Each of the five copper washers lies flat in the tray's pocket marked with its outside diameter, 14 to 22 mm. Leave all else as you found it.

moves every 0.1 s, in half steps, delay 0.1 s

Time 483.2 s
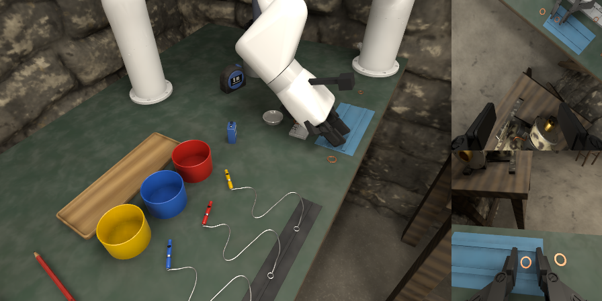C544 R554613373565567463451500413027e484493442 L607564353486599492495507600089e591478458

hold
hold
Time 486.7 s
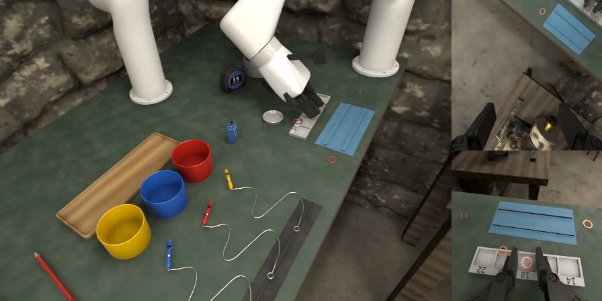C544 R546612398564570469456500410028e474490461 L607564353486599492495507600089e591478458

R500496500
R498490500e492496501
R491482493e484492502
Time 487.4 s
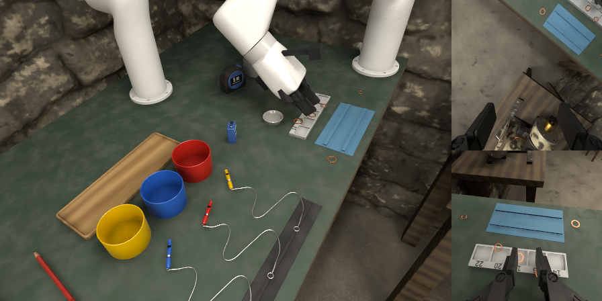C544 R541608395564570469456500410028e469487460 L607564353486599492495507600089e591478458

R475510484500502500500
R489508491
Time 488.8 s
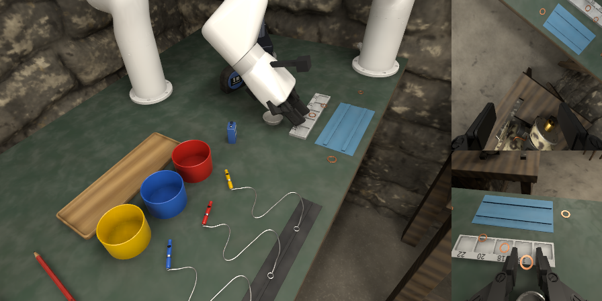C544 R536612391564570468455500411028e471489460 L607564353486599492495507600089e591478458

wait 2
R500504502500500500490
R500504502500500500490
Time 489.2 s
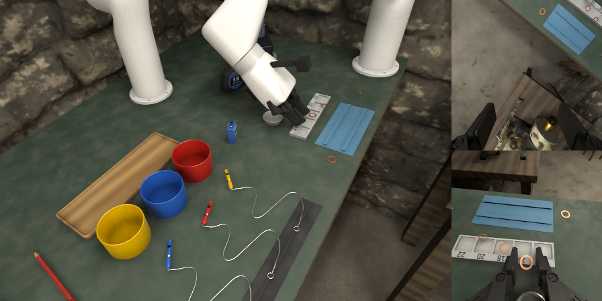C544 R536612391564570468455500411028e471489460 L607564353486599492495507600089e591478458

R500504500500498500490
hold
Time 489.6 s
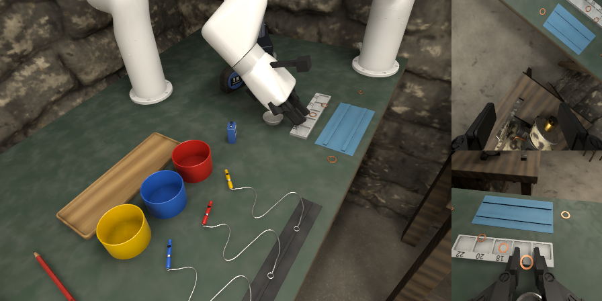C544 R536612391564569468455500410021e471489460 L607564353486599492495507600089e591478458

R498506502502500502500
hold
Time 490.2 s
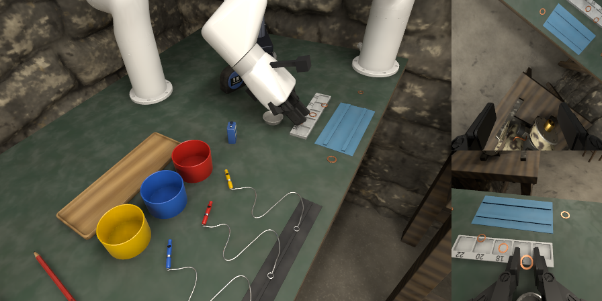C544 R536612391565569468455500411020e472489461 L607564353486599492495507600089e591478458

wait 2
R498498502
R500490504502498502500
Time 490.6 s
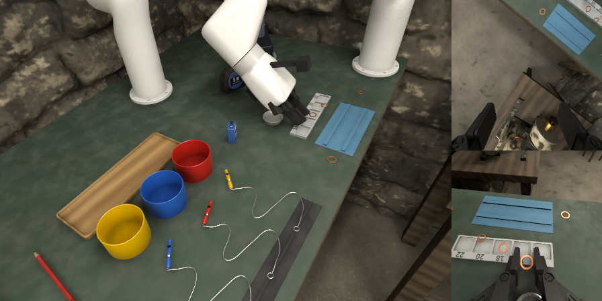C544 R536612391564569468455500411021e472489461 L607564353486599492495507600089e591478458

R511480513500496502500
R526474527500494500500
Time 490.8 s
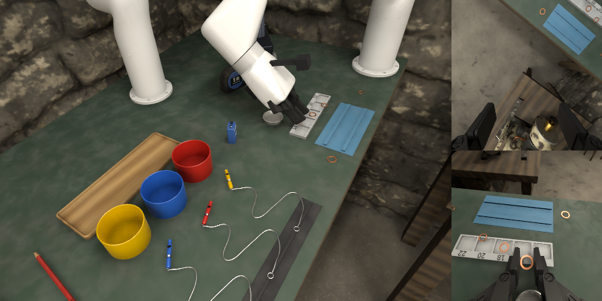C544 R536610392564570469456500410021e470488460 L607564353486599492495507600089e591478458

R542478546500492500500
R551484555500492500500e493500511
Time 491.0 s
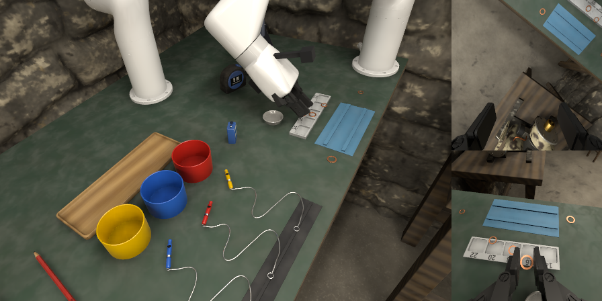C544 R538608394565570470458500409021e468487459 L607564353486599492495507600089e591478458

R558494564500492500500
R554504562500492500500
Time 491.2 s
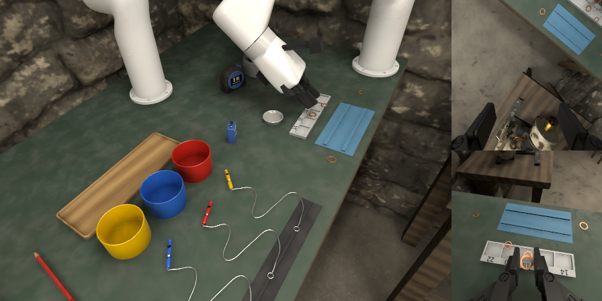C544 R545606401566570472461500408021e467487461 L607564353486599492495507600089e591478458

R547512555500492500500
R534514542500492500500
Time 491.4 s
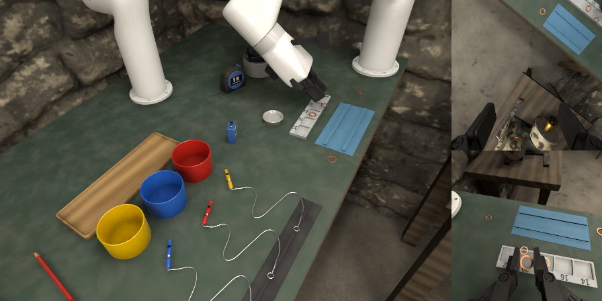C544 R549607406566570474463500407021e468488464 L607564353486599492495507600089e591478458

R522514524500494500500
R513512513500494500500
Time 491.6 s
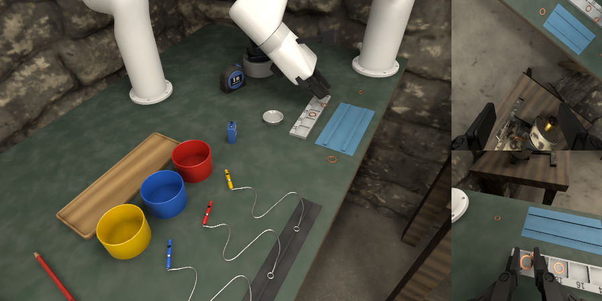C544 R554609412567570476466500406021e470490467 L607564353486599492495507600089e591478458

R506508505
hold
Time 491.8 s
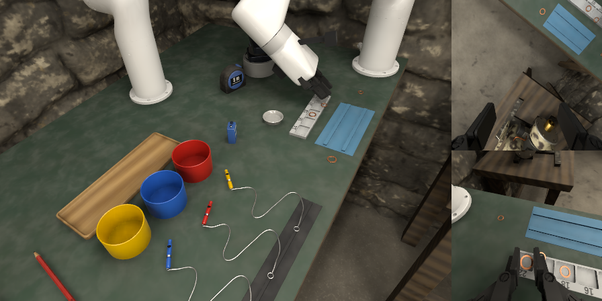C544 R555610413567570477468500405021e471492468 L607564353486599492495507600089e591478458

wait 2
R502502502
R502506502
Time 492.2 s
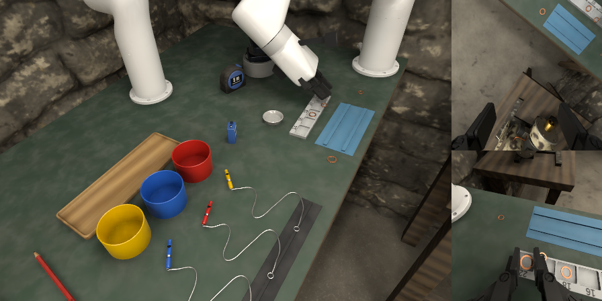C544 R555610413568570477468500405021e472492468 L607564353486599492495507600089e591478458

R502506502
R502506502
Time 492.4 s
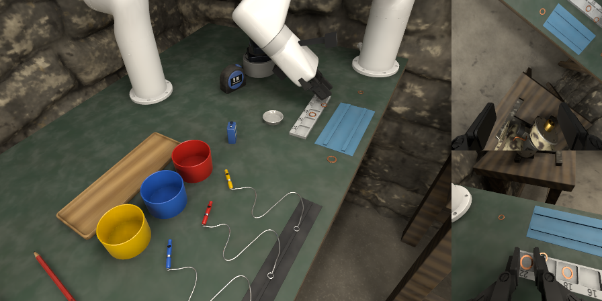C544 R555611413568570477468500405021e472492468 L607564353486599492495507600089e591478458

hold
R500504500
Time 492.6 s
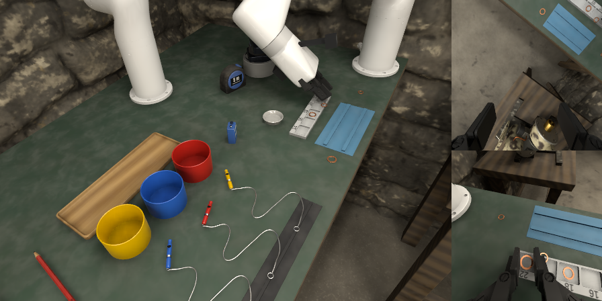C544 R555611413568570477468500405021e472493469 L607564353486599492495507600089e591478458

hold
hold
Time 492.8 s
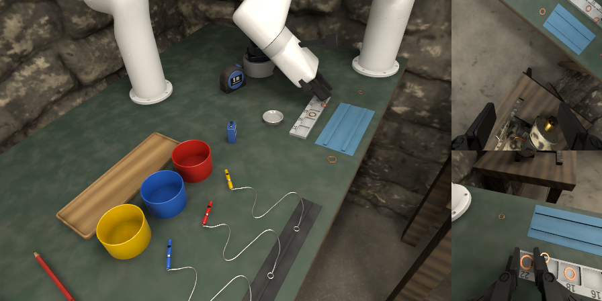C544 R555612413568570477468500405021e473493469 L607564353486599492495507600089e591478458

hold
R500500500500500500510
R500500500500500500504
R500498500
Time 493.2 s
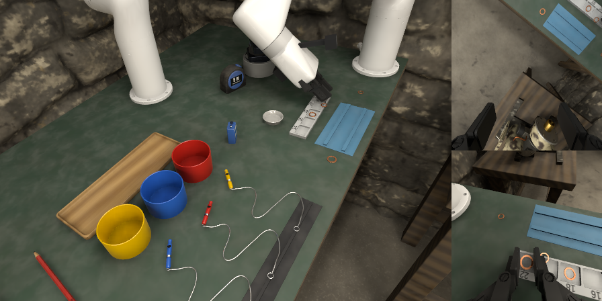C544 R555612413568570477468500405021e473493469 L607564353486599492495507600089e591478458

R500492500
R499484494
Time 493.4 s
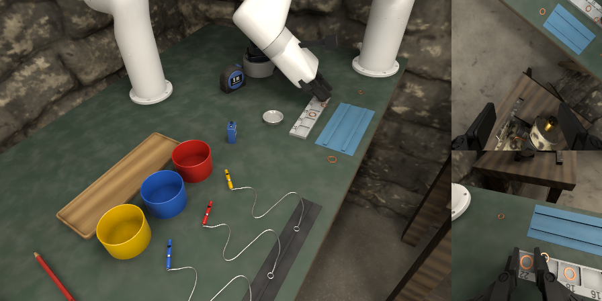C544 R555612413568570477468500405025e473493469 L607564353486599492495507600089e591478458

R496484476500496498500
R494486459498494496500
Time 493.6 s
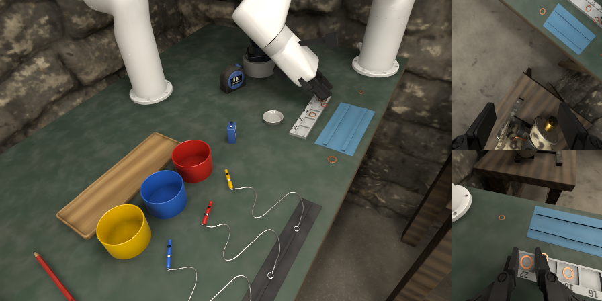C544 R555610413568570477468500405025e472492468 L607564353486599492495507600089e591478458

R492496459498496496500e505492474
R496502476500496496500
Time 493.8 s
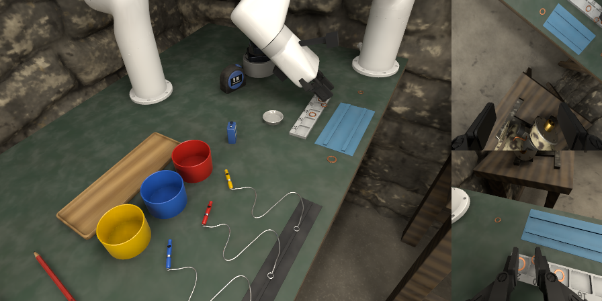C544 R555609408569569478470500405025e472491465 L607564353486599492495507600089e591478458

R499504488
hold
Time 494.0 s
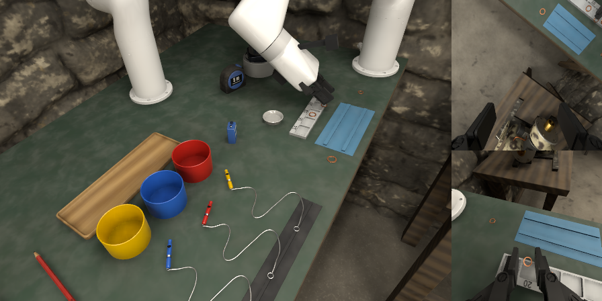C544 R554609406570568479471500404025e472490463 L607564353486599492495507600089e591478458

hold
hold
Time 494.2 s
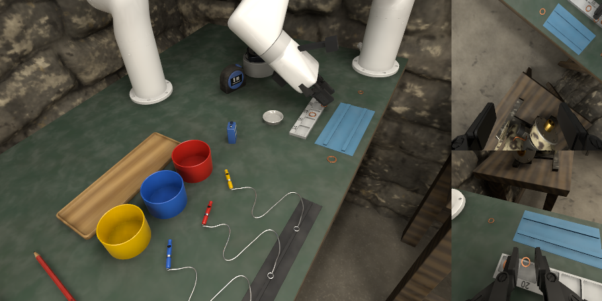C544 R554609405571568479472500404025e473490463 L607564353486599492495507600089e591478458

R500508502
R502516502
R502516502
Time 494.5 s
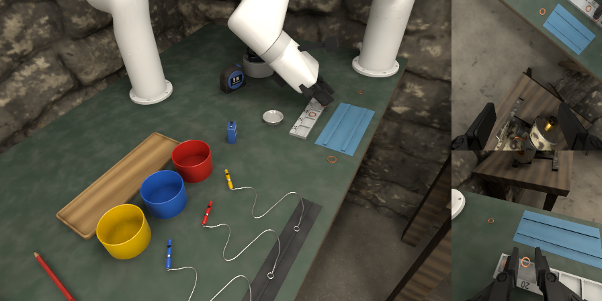C544 R554610405570568479471500404025e473491463 L607564353486599492495507600089e591478458

R502510500
hold
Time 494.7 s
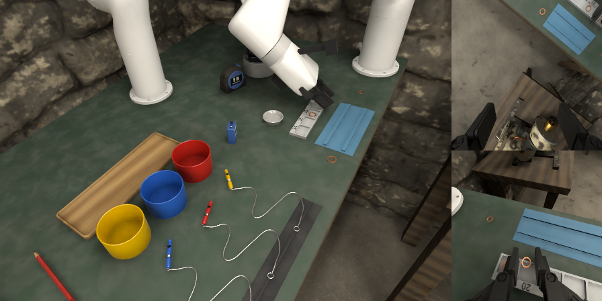C544 R554611406570568479471500404025e475492464 L607564353486599492495507600089e591478458

R500502500
hold
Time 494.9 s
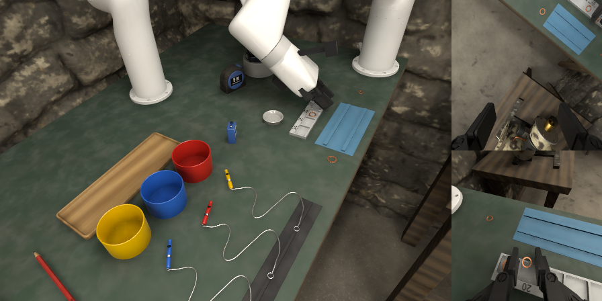C544 R555612406571568479471500404025e475493465 L607564353486599492495507600089e591478458

hold
R500500500500500500489
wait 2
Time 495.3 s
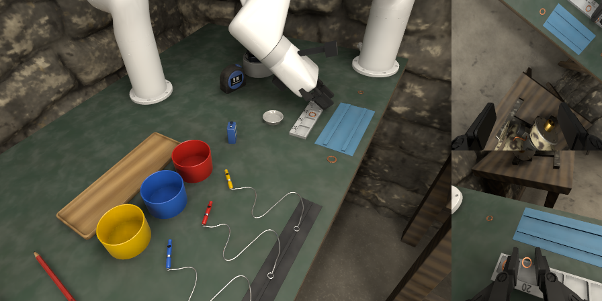C544 R555612406571568479472500404025e475493465 L607564353486599492495507600089e591478458

hold
hold
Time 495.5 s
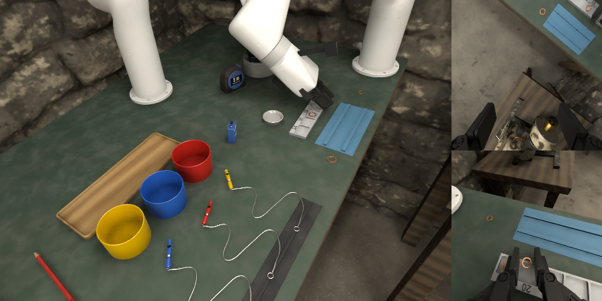C544 R555612406571568479472500404021e475493465 L607564353486599492495507600089e591478458

hold
R498502500500500500497
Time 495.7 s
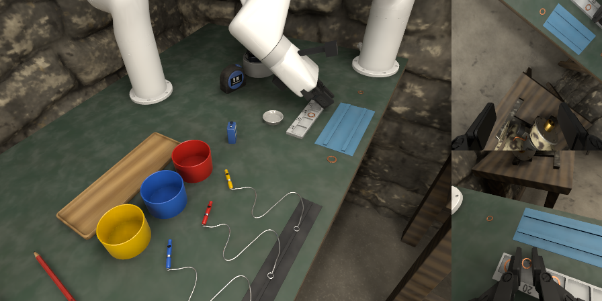C544 R555612406571568479472500404015e475493465 L607564353486599492495507600089e591478458

hold
hold
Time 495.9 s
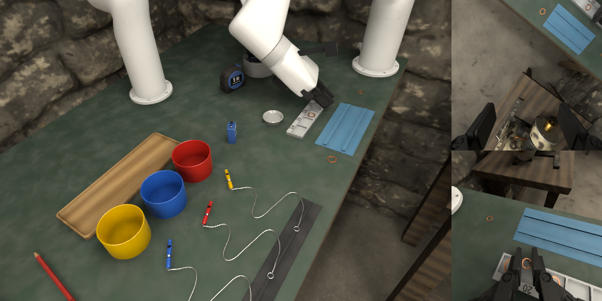C544 R555612406571568479472501404015e475493465 L607564353486599492495507600089e591478458

R498494500500500502500
R496486498
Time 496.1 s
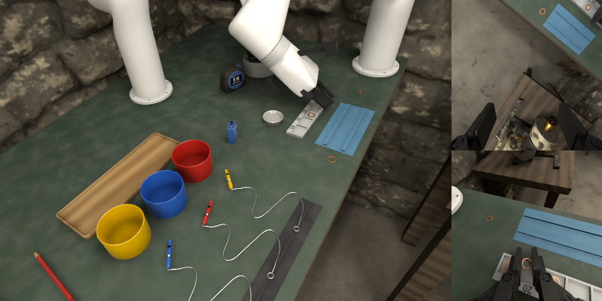C544 R554612406571568479472500404015e475493465 L607564353486599492495507600089e591478458

R491476487500504500500
R478474474500506502500
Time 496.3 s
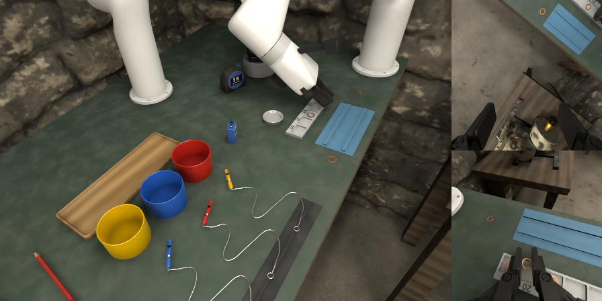C544 R554610405570568479471500404015e474492464 L607564353486599492495507600089e591478458

R464480454502506502500
R453490443502506502500
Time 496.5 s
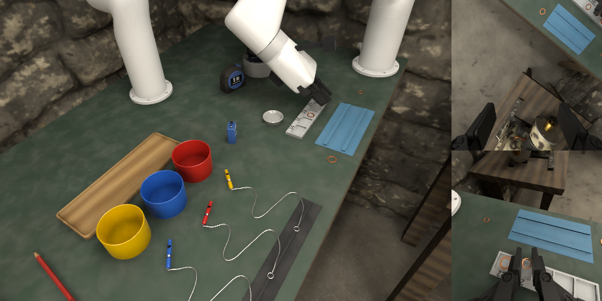C544 R551607402569569477469500405015e471489462 L607564353486599492495507600089e591478458

R453504445500506504500
R466512458500506502500
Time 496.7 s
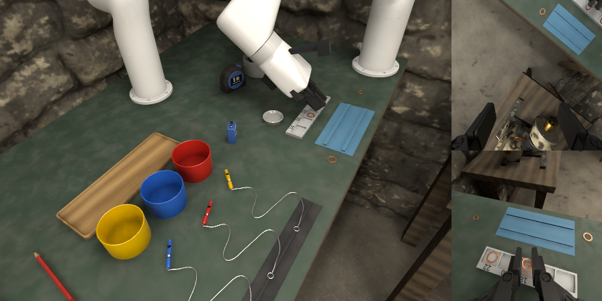C544 R546607396568570476467500406015e470487458 L607564353486599492495507600089e591478458

R478516474
R487516487500504502500
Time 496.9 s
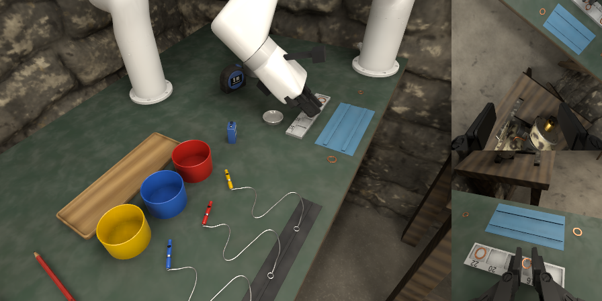C544 R543609392567570475465500406015e470487457 L607564353486599492495507600089e591478458

R496510496
hold
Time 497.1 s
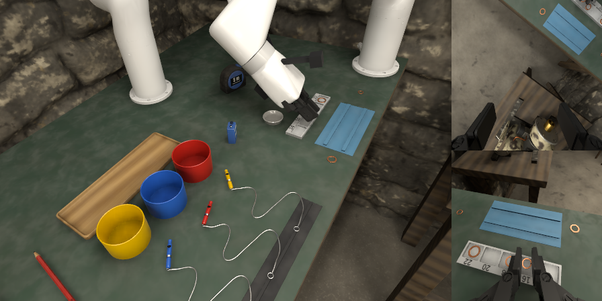C544 R542610391566571474464500407015e472488457 L607564353486599492495507600089e591478458

hold
hold
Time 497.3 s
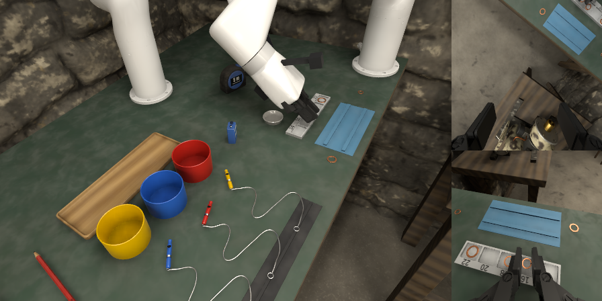C544 R542610391566571474464499407015e472488457 L607564353486599492495507600089e591478458

R496502500
R492504499
R490508499
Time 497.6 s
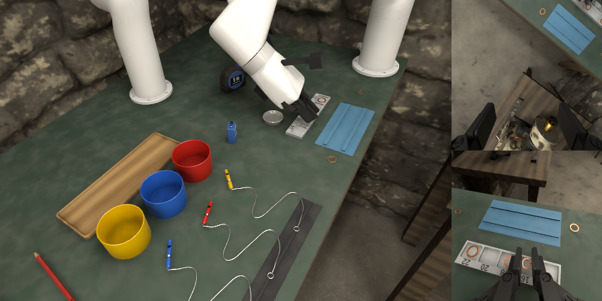C544 R541611391566570474464499407015e472488457 L607564353486599492495507600089e591478458

R494506499
R496506500
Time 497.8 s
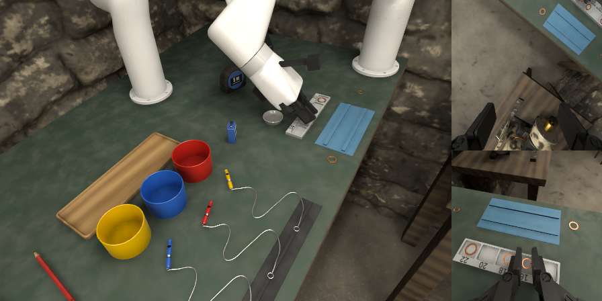C544 R541611391566570474464499407015e473489457 L607564353486599492495507600089e591478458

hold
hold
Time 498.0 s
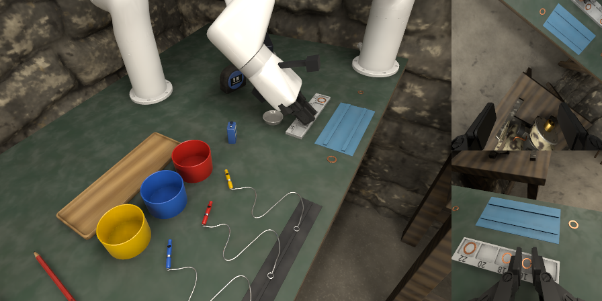C544 R540612390566571474464499407015e473489458 L607564353486599492495507600089e591478458

hold
R500500500502500500511
hold
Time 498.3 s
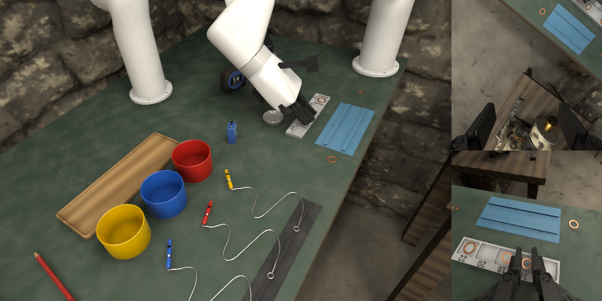C544 R540612390566571474464499407015e473489458 L607564353486599492495507600089e591478458

hold
hold
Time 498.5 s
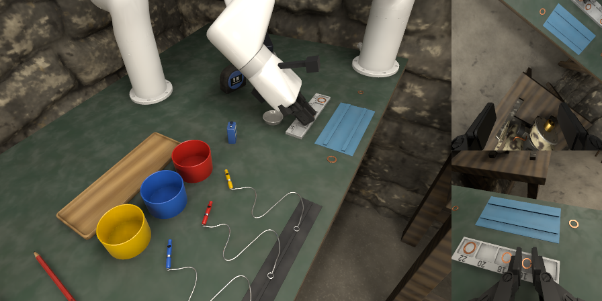C544 R540612390566571474464500407015e473489457 L607564353486599492495507600089e591478458

hold
hold
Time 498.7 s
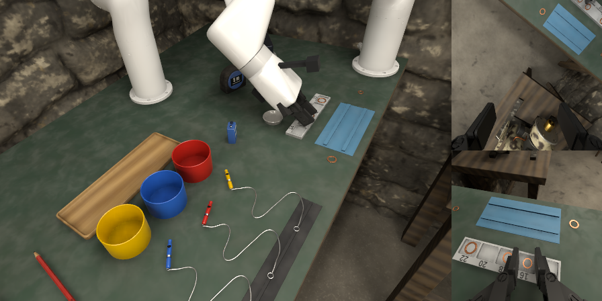C544 R540612390566571475464500407026e473489457 L607564353486599492495507600089e591478458

R500496500
R500490500
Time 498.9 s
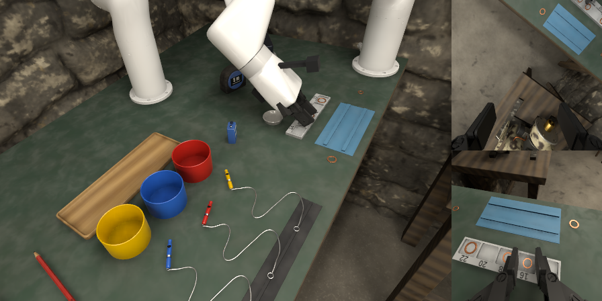C544 R540612390566571475464500407026e473489457 L607564353486599492495507600089e591478458

R503482488498504498500
R507478471498508498500
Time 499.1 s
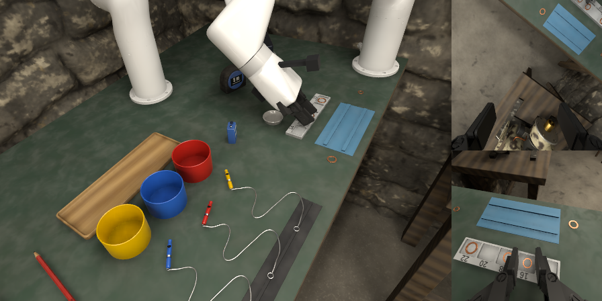C544 R540611390566571474464500407026e472488457 L607564353486599492495507600089e591478458

R513478445498510496500
R520484424498512496500
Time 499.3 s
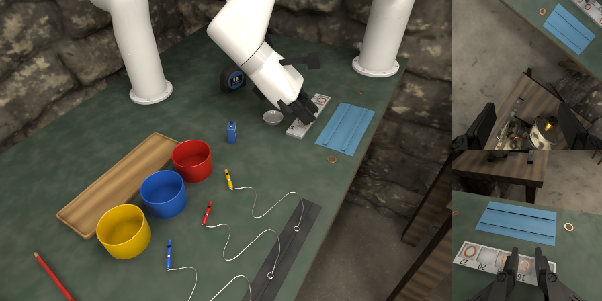C544 R541609388566570472461500408026e472488456 L607564353486599492495507600089e591478458

R522494416498512498500
R523502412498512498500
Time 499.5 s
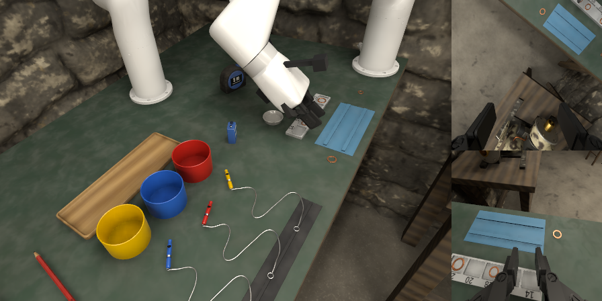C544 R543607380566569469457500410026e475489455 L607564353486599492495507600089e591478458

R518510417498512498500
R515516433498510496500
